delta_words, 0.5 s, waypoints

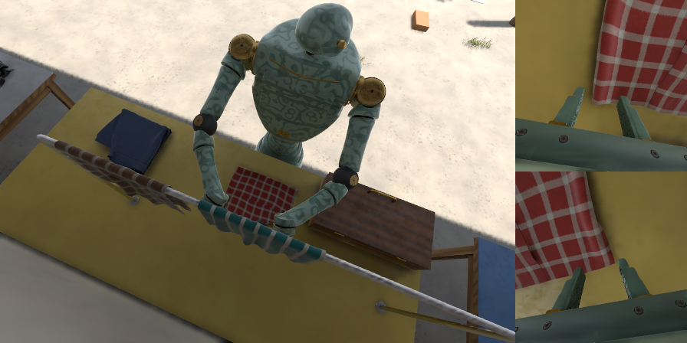R -98 1009 238, 1 100 -1, -37 0 -93, 50. L 147 1014 154, 1 100 0, 37 0 93, 50. Base. Camera 1073, 6 92 40, 100 -6 0

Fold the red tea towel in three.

R left 8 down 51 near 11 tipaway 2 tipright 1 L right 1 down 49 near 10 tipaway 2 tipright 1 B500500500
